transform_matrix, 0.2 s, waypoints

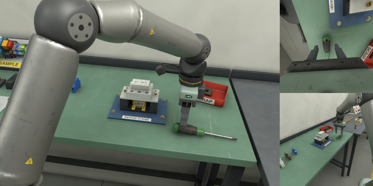R 465 -333 68, 0 0 -100, 100 -6 0, 56. Camera -161 -262 535, 84 9 -54, 14 -99 4
matrix: 0.058 0.998 0.002 0.465 0.998 -0.058 0.003 -0.333 0.004 0.002 -1.000 0.068; gripper: 0.056

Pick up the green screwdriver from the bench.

matrix: 0.058 0.998 0.002 0.465 0.998 -0.058 0.004 -0.333 0.004 0.002 -1.000 0.047
